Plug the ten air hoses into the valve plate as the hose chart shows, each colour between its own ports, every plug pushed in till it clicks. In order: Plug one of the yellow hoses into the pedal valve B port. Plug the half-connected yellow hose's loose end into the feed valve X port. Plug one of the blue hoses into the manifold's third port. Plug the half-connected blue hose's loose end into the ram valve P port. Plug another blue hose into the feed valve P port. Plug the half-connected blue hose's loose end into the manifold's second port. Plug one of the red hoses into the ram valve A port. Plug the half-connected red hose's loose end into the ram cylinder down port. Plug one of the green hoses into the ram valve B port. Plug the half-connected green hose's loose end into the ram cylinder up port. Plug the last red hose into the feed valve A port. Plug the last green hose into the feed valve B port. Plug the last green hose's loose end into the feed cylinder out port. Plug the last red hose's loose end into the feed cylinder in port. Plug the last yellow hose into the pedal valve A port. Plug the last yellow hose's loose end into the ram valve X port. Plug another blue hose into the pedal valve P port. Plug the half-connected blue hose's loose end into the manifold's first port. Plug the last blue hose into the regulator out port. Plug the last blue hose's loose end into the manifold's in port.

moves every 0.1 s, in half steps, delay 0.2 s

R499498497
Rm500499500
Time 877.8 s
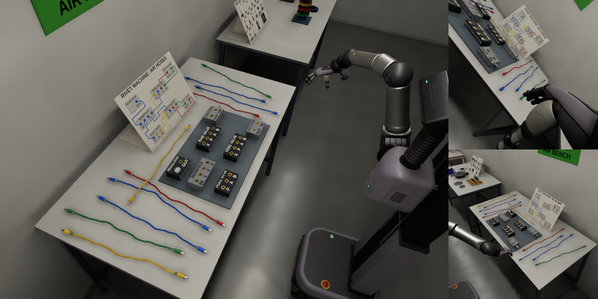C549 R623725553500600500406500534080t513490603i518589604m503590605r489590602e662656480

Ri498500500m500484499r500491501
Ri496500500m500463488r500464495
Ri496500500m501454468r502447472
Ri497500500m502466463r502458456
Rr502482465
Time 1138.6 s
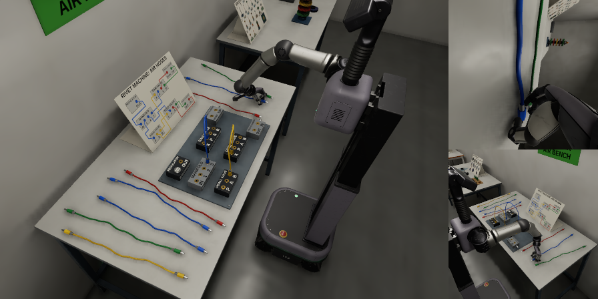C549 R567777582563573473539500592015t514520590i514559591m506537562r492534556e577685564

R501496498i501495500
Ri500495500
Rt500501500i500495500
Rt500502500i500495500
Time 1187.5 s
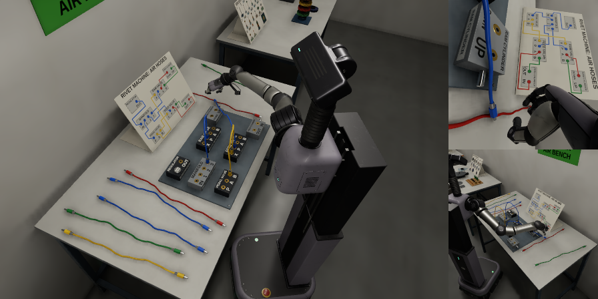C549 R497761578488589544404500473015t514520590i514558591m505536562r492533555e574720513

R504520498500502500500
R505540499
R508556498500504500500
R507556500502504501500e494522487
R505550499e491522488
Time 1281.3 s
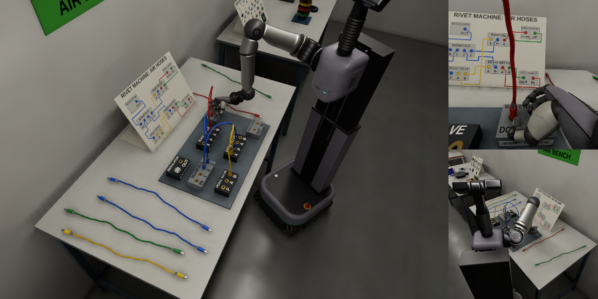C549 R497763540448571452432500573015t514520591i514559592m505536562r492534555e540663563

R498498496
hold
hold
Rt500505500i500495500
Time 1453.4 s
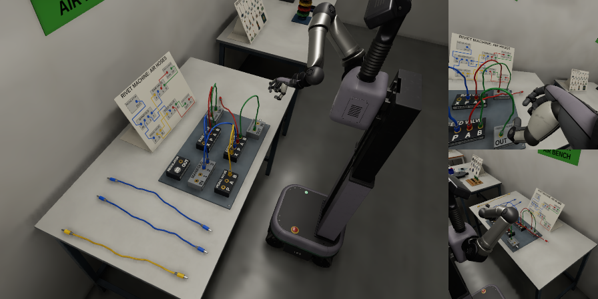C549 R561707510453586480455496589016t514519591i514559592m506536562r492534555e610643564

B505527499
B508538499
B510548499
B511556499
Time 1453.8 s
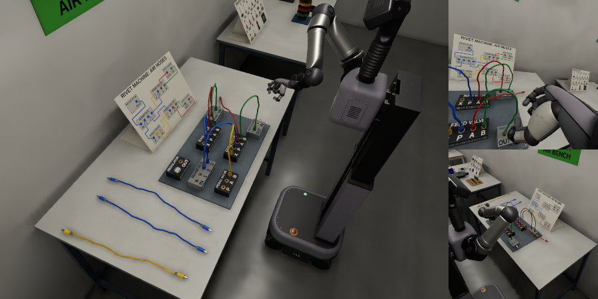C549 R557707504452586480455496589016t514519591i514559592m506536562r492534555e604643556

B512561499
B513566499
B513568499
R498500499 B513568499
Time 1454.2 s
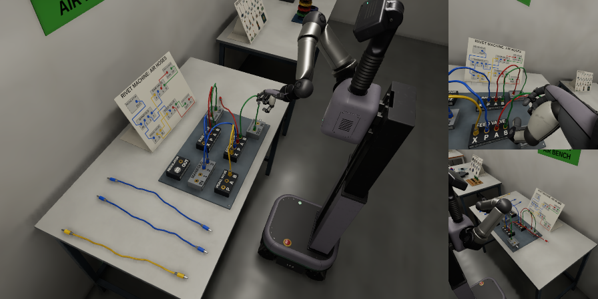C549 R543707485452586481456496590016t514519591i514559592m506536562r492534555e590643535

B513566499
B512562499
B511556500
B509549500
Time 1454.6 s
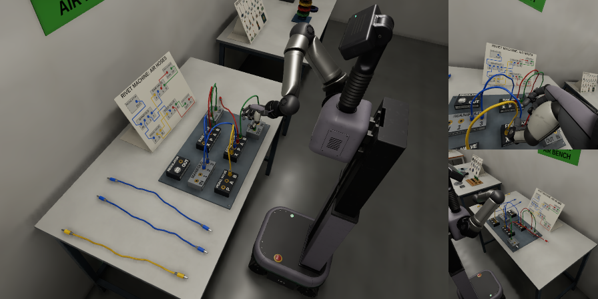C549 R527707461452586481456495590016t514519591i514559592m506536562r492534555e574643513

B508540499
B505529499
B503517500
hold
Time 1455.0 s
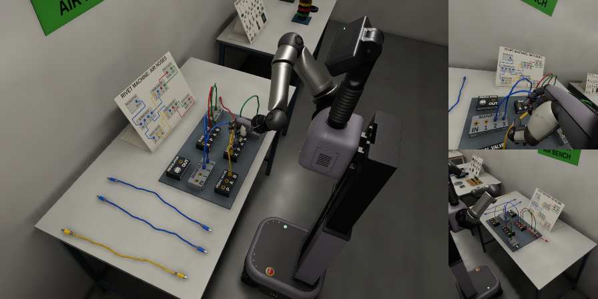C549 R516707445453586481456495590016t514519591i514559592m506536562r492534555e565643498

hold
hold
hold
hold
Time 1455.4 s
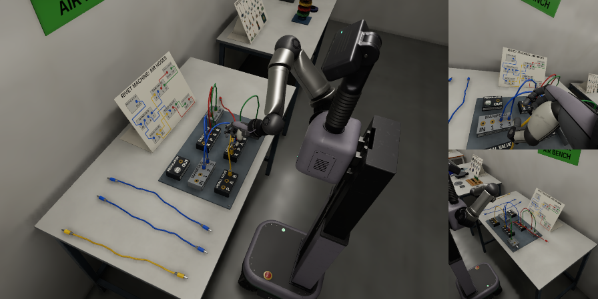C549 R515707443452586481456496590016t514519591i514559592m506536562r492534555e564643497

hold
hold
hold
R487496506507498500500
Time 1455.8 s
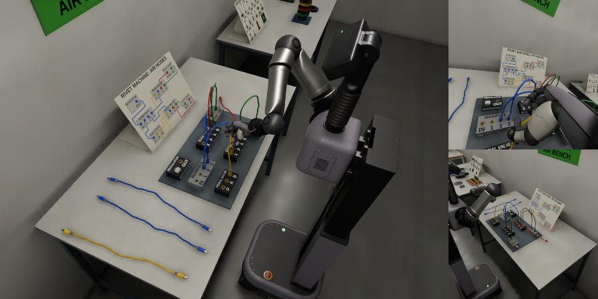C549 R514707443452586481456496590016t514519591i514559592m506536562r492534555e564643497

R471492513516494500500
R453490528530488501500
R445492542543482502500
R441494561553480501500
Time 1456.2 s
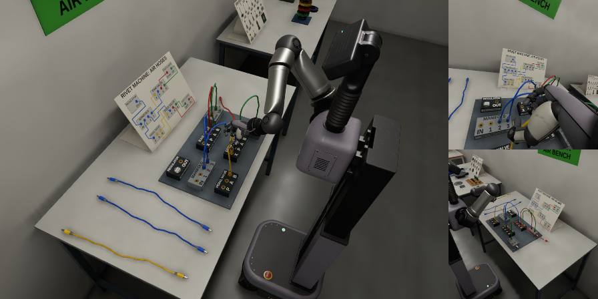C549 R512707445453587484454491589016t514519591i514559592m506536562r492534555e564643496

R442494575558480499500
R449496588558482496500
R456496599557484494500
R465498612552484491500
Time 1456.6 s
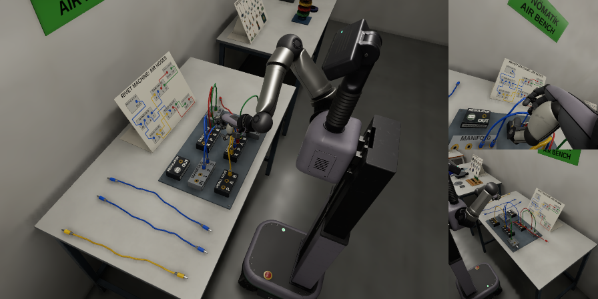C549 R502706456454588505445467577016t514519591i514559592m506536562r492534555e565641496

R473498618549484487500
R479498627544484484500
R486498631541484482500
R492498637534484481500e561506563
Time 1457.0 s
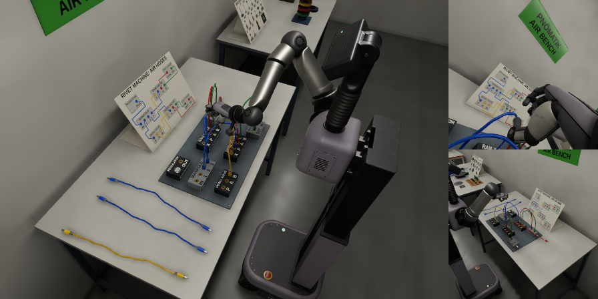C549 R496706475457586527436450558016t514519591i514559592m506536562r492534555e571640501

R498498638531484479500e567510564
R502498640526482476500e574514564
R506498640524482475500e575514558
R509498639521480473500
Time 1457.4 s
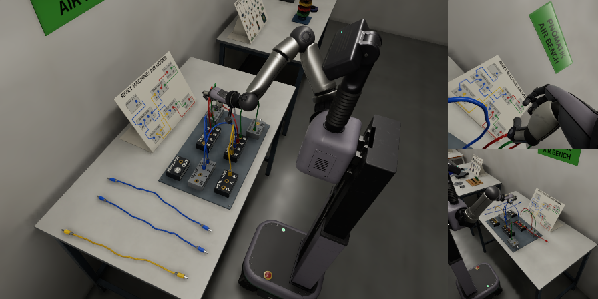C549 R495705498464584540425448541016t514519591i514559592m506536562r492534555e582641512

R511498640518480473500
R514498640516478472500
R518498640513478473500
R519500638512476472500e545504514
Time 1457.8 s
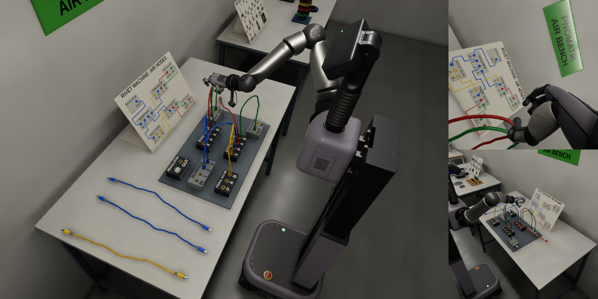C549 R497705523472584547414457526016t514519591i514559592m506536562r492534555e594643519

R522502638510476471500e525494501
R522510638510474471500
R524518634508474470500
R522522626508474475500
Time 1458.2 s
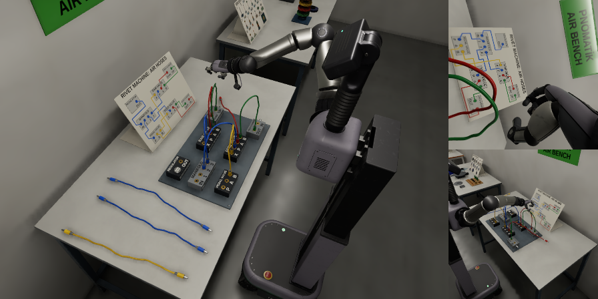C549 R500706546480585548405471512016t514519591i514559592m506536562r492534555e599643520

R519518615508476479500e367474411
R515522606509474480500e382518452
R519546603507472476500e416562509
R522580594504472477500e442584545
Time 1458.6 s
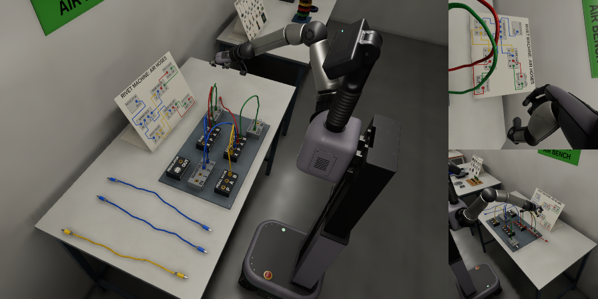C549 R504710568485585550401485496016t514519591i514559592m506536562r492534555e580638507

R520608574504476481500
R513620545503484488500
R508618518502490492500
R502604504
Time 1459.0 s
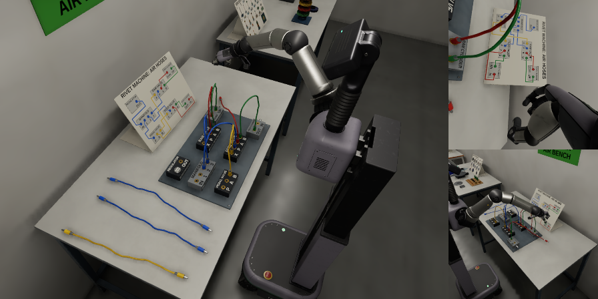C549 R507727584489586550402499480016t514519591i514559592m506536562r492534555e572652516

R501584498
R501560498
hold
R502512497
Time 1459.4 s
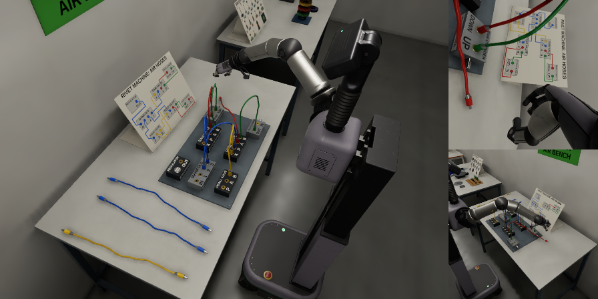C549 R507741584489586550403501478016t514519591i514559592m506536562r492534555e572662521

hold
hold
hold
hold
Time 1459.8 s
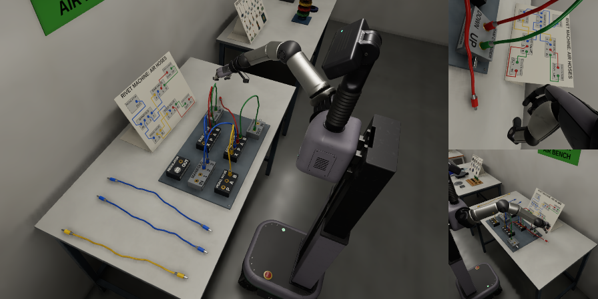C549 R507744584489586550402500478016t514519591i514559592m506536562r492534555e573663522

hold
R502496497
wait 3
R484510500496500502500
R471528502494500503500
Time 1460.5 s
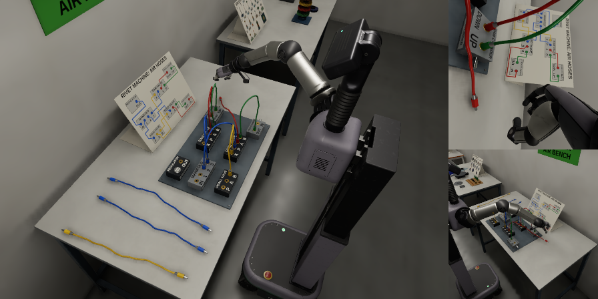C549 R507744584489586550402500478016t514519591i514559592m506536562r492534555e573663522

R478558499492506502500e469558501
R495578497491514499500e479558504
R513578494495518497500
R518564492497518498500
